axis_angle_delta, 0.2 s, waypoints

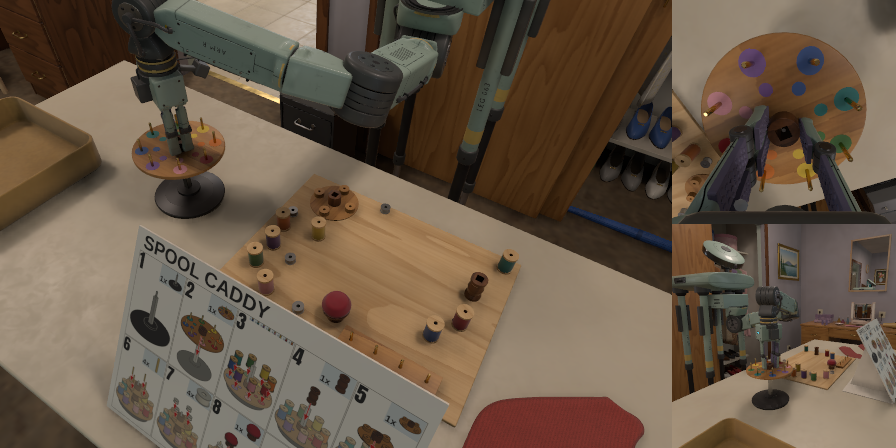R 695 -292 150, 0 0 -100, -40 -91 1, 30. Base. Camera 1168 325 709, -60 -32 -73, -52 85 5

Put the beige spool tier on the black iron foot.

position: 0.0 0.0 -0.5; rotation: -0.79 0.33 0.51 0.1; gripper: 2.1
